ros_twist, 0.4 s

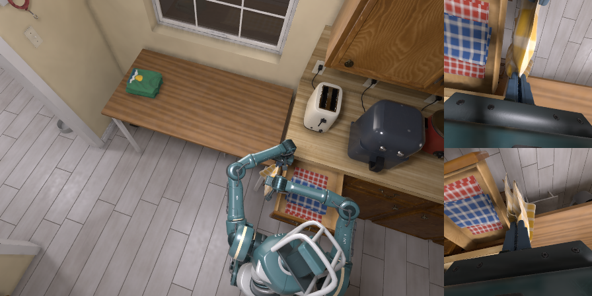R 394 131 1007, 30 1 -95, 1 100 1, 3. L 517 133 988, -11 0 -99, 0 100 0, 4. Base. Camera -67 290 2278, 40 13 -91, 35 -94 2

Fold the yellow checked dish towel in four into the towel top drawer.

right_twist: {linear: {x: 0.000, y: 0.000, z: 0.000}, angular: {x: 0.00, y: 0.00, z: 0.00}}
right_gripper: {position: 0.006}
left_twist: {linear: {x: 0.000, y: 0.000, z: 0.000}, angular: {x: 0.00, y: 0.00, z: 0.00}}
left_gripper: {position: 0.006}
cmd_vel: {linear: {x: 0.000, y: -0.004}, angular: {z: 0.000}}
